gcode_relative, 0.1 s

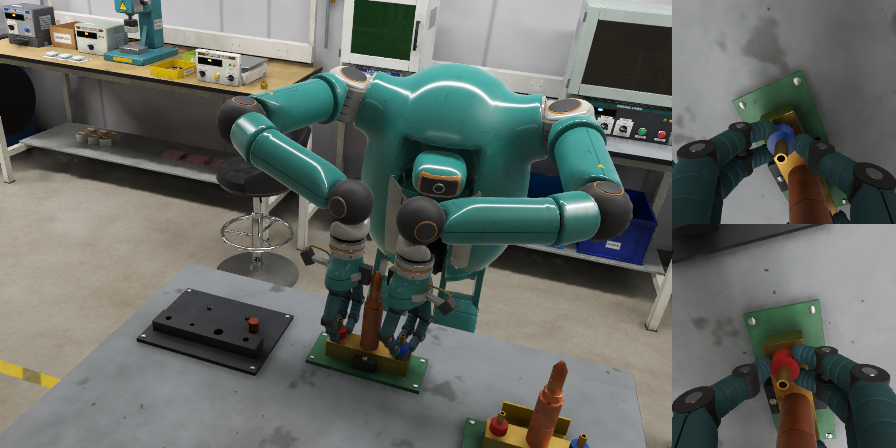R 506 -83 60, 7 1 -100, -99 15 -7, 15, tips 0 -18 145, 12 14 145, -12 15 145. L 508 26 61, 0 -1 -100, 89 -45 0, 14, tips 0 16 144, 12 -16 146, -12 -15 146. Base. Camera 1267 120 681, -85 -25 -47, -31 95 6

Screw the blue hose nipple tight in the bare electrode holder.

T1 G91 G1 X0.0 Y0.0 Z0.0 A-0.1 B-0.1 C-3.7 S0.0
T2 G91 G1 X0.0 Y0.0 Z0.0 A0.1 B0.2 C-3.4 S0.0
T2 M100 (thumb) 0.0 0.9 1.1
